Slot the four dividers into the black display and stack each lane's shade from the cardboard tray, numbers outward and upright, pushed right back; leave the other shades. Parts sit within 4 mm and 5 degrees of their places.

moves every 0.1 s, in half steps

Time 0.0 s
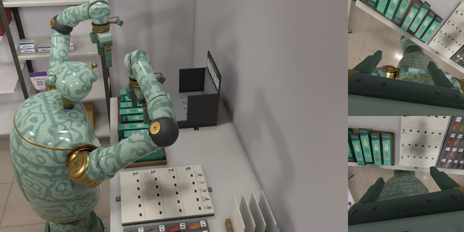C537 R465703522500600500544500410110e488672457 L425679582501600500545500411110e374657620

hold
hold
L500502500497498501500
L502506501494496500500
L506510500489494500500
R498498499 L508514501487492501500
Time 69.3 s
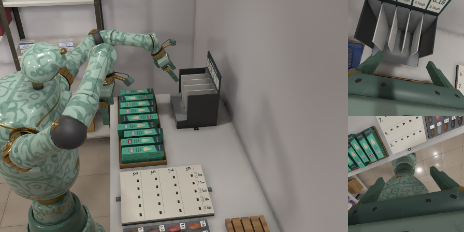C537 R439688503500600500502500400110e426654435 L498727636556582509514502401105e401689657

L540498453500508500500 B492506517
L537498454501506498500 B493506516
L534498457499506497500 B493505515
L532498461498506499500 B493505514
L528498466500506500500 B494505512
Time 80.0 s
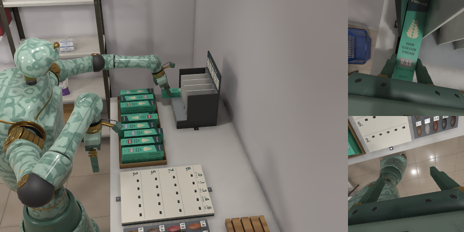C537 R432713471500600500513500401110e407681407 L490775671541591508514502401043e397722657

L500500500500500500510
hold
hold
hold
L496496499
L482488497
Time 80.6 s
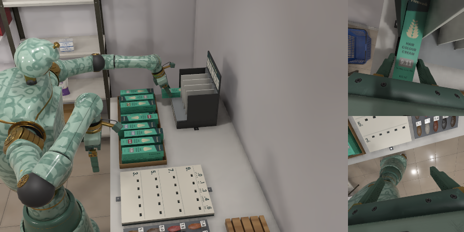C537 R432713471500600500513500401110e407681407 L490775671541591508514502401053e396722657

L467482496499498504500
L453484494496500516500
L447490492495500530500
L443500491493500546500
L444504489492502555500
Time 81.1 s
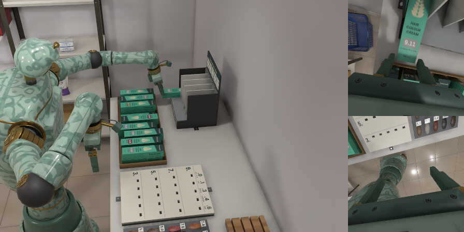C537 R432713471500600500513500401110e407681407 L478773669521598505515501401053e395718659

L462502477494502543500
L483500466497500525500
L508500469
L528502479500500500500
L546506492503500482500
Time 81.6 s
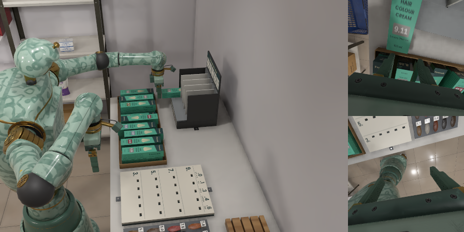C537 R432713471500600500513500401110e407680407 L475773663501600501515501401053e404717653

L559508504504500461500
R497498501 L561508509508500447500e460514525
L556506511508500445500
L545504507506502462500
L533500504503502482500
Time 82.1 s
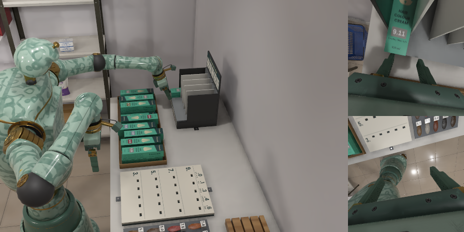C537 R431713472500600500513500401110e407680407 L491776664539592507514502401053e398721656

hold
L506498500
hold
hold
L489488496500500494500
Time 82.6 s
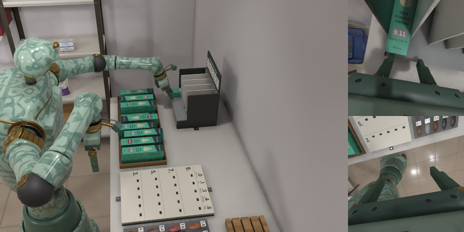C537 R431713472500600500513500401110e407680407 L493776665541591508515502401053e399722655

L469478492500500489500
L442472488500500489500
L420468480501502492500
L397472462
L377480446499500504500
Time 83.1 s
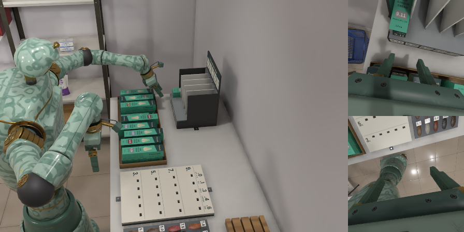C537 R432713472500600500513500401110e407680407 L475768659548587509514502401053e378717667

L369484440499498508500
L369484440498500510500
L380486445496500509500
L398490454497500507500
L425492466500500506500
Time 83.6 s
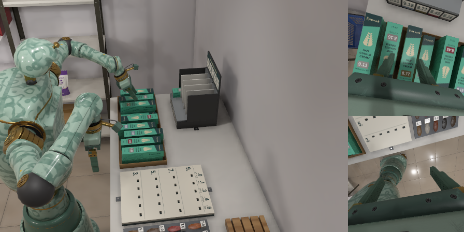C537 R432713471500600500513500401110e407680407 L446764645544589508515502401053e356705671

L453496477498500506500
L477498489
hold
hold
hold
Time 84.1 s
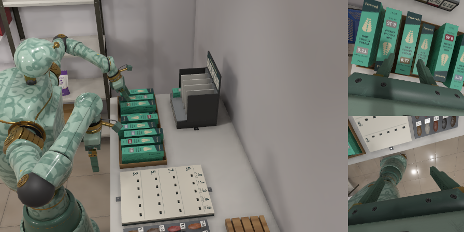C537 R432713472500600500513500401110e407680407 L437763641542591508515501401053e353703671

L499514497500500500496
L499530497
L501534498
L500532500
L498532499
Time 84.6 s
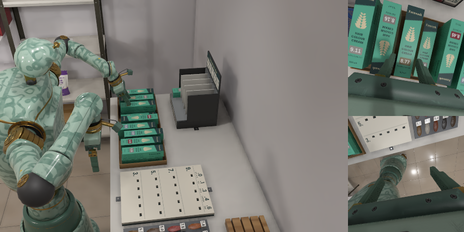C537 R432713472500600500513500401110e407680407 L437770640542591507515501401049e354705671

L498532499
L498530499
L497526501
L499514502
L498504499502500501460
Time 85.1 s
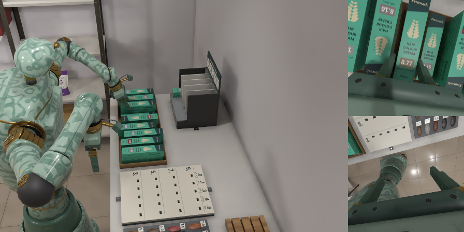C537 R432713472500600500513500401110e407680407 L437778640542591507515501401049e355707671

L500500500502500501460
L500500500500500500490
L500500500500500500490
L500500500500500500490
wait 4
L500480500
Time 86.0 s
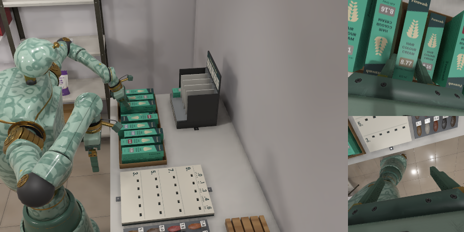C537 R432713472500600500513500401110e407680407 L437777640541591508515502401043e355707671

L500460500
L504444500
L513438499
L536458495
L560484494500502500500
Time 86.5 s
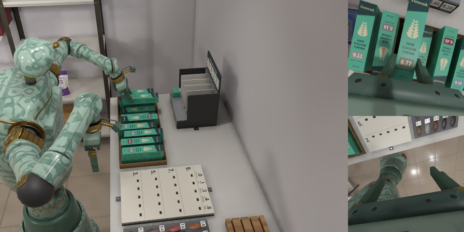C537 R431713471500600500513500401110e407680407 L443765640541591508515502401043e357707671

L581504497e572536492
L592514500
L591518503
L581522508
L563518509
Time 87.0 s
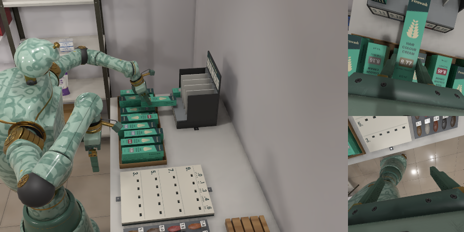C537 R432713472500600500513500401110e407680407 L466770641540591507515502401043e377717667

L541512505
L520504504
L506500502
hold
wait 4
L497498501
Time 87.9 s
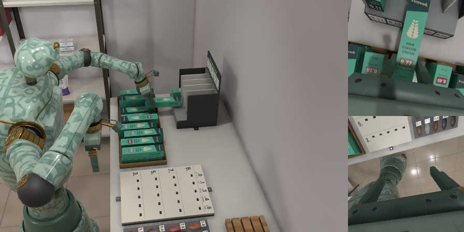C537 R432713472500600500513500401110e407680407 L470772642541591508515502401043e382719665

hold
L498498499
hold
hold
L504496500
L511494500498500499500
